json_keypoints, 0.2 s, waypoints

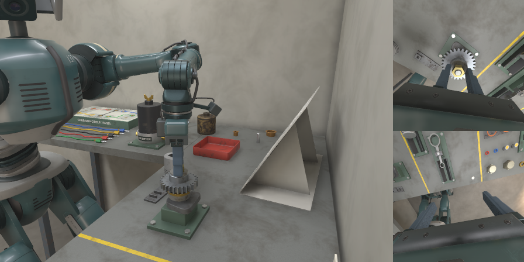R 330 -368 348, 0 0 -100, 0 -100 0, 110. L 450 19 140, -1 0 -100, 39 -92 0, 35. Base. Camera 709 -505 406, -36 89 -29, 93 38 -1
{"right": {"points": [330.4, -368.5, 468.3, 330.4, -303.4, 348.3, 330.5, -433.4, 348.3]}, "left": {"points": [450.6, 19.2, 260.1, 460.4, -6.0, 140.0, 439.0, 44.8, 140.2]}, "base": [0.0, 0.0, 0.000]}

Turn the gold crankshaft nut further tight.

{"right": {"points": [330.9, -368.4, 468.0, 330.8, -303.4, 348.0, 330.9, -433.4, 348.0]}, "left": {"points": [450.4, 20.3, 259.1, 471.0, 2.8, 139.0, 428.2, 37.4, 139.2]}, "base": [-0.1, 0.0, 0.000]}
